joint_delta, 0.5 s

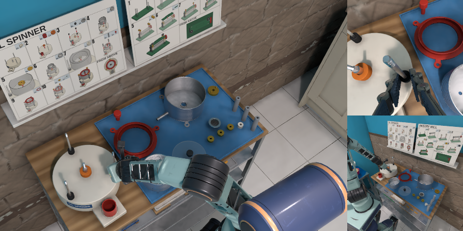R joints -52 25 -38 125 -32 12 72, 529 73 116, 49 -20 -85, -38 -93 0, 23. Torso joints 303. Base. Camera -3 525 1445, 32 -48 -82, -78 -62 6

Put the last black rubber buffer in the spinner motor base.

R513506511499504494495511 B500500500
